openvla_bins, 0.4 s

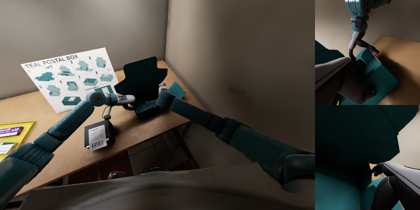R 28 -43 672, 1 40 92, 6 -92 39, 96, tips 15 -27 114, 21 120 115, 4 121 116. L -137 16 635, 21 45 87, -85 52 -6, 1, tips 17 -34 123, 17 -53 124, 7 -46 62. Base. Head -6 54. Camera 1416, 0 -59 -81

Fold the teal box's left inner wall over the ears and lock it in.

128 128 128 128 128 128 255 128 128 128 129 128 127 128 128 128 128 132 132 128 128 128 0 125 131 129 129 129 127 128 128 128 128 128 128 128 128
